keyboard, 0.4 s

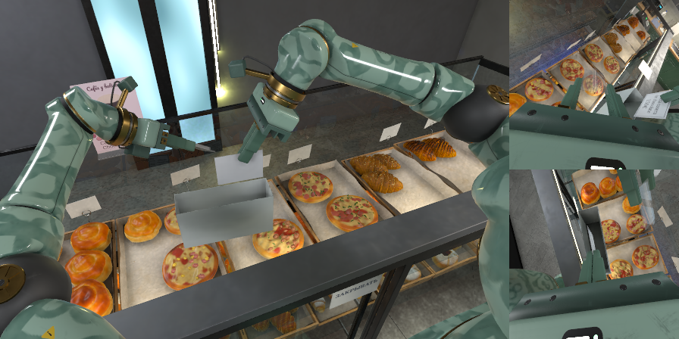R -27 344 470, -51 85 -13, -24 0 97, 0. L -165 377 555, 61 63 49, 76 -28 -58, 44. Camera 537, -2 63 78, 100 3 0

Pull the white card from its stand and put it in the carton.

L> d10 r20 s63 k11 q10 j7 x10
